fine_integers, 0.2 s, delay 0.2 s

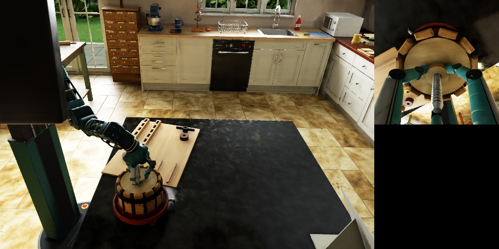R 604 -250 183, 1 -1 -100, -83 -55 0, 38, tips 0 -28 152, 25 14 152, -23 13 152. Base. Camera 977 -1010 952, -19 83 -53, 97 24 2
60445,-24979,18320,27672,-14825,187,3849,0,-2756,15162,2479,1431,15177,-2291,1323,15164,0,0,0

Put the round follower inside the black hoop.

60430,-24987,17026,27671,-14833,220,2391,0,-358,14013,-920,-218,13079,911,-29,13307,-1,-1,-1
